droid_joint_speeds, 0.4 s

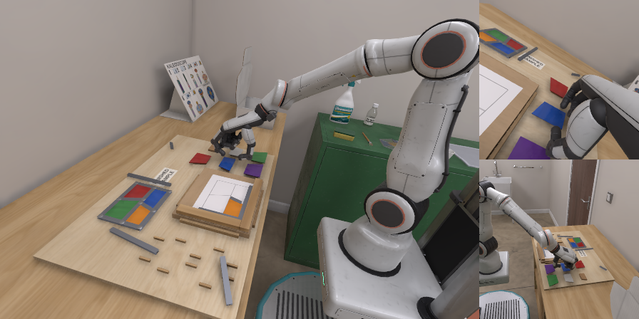R joints 36 3 120 35 43 -76, 538 -199 37, 1 12 -99, 100 -3 1, 29, tips 23 32 155, 23 102 157, 9 62 106, -14 57 94, -30 56 84. Torso joints 401. Base. Camera 391 541 484, 13 -85 -51, -97 -22 12

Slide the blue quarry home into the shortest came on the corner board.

[-0.11, 0.06, 0.04, 0.11, -0.16, 0.03, 0.79, 0.000, 0.000, 0.000, 0.000, 0.000, 0.000, 0.000, 0.000, 0.000, 0.000, 0.000, 0.000, 0.000, 0.000, 0.000, 0.000, 0.000, 0.000, 0.000]
